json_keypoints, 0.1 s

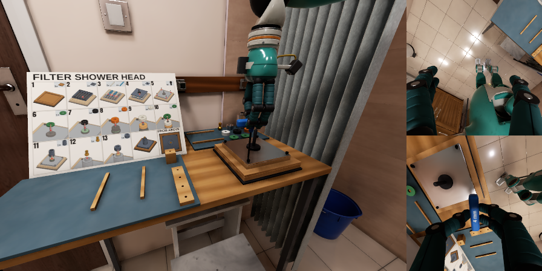R 281 -404 156, 2 1 -100, -67 75 0, 10, tips 0 -13 145, 12 14 146, -12 14 146. L 341 184 389, 0 0 -100, 0 -100 0, 126, tips 0 75 145, 12 -74 147, -12 -74 147. Base. Head -52 22. Camera 165 -72 252, 58 -73 -37, -78 -62 0
{"right": {"points": [279.3, -405.5, 276.0, 291.2, -415.1, 156.1, 271.2, -392.7, 156.0], "thumb": [0.0, -13.2, 144.6], "index": [11.5, 13.7, 146.2], "middle": [-11.5, 14.0, 146.0]}, "left": {"points": [342.0, 184.3, 508.7, 341.4, 111.2, 388.7, 341.5, 257.3, 388.7], "thumb": [0.0, 75.1, 145.4], "index": [11.5, -74.0, 146.6], "middle": [-11.5, -74.0, 146.6]}, "base": [0.0, 0.0, 0.000], "head": [-0.900, 0.383]}

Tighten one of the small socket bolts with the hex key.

{"right": {"points": [278.6, -406.1, 280.0, 287.3, -411.8, 160.1, 273.6, -397.2, 160.1], "thumb": [0.0, 5.6, 135.4], "index": [11.5, -2.2, 139.5], "middle": [-11.5, -2.9, 139.0]}, "left": {"points": [342.0, 183.9, 509.0, 341.5, 110.8, 389.0, 341.5, 256.9, 388.9]}, "base": [0.1, 0.0, 0.000]}
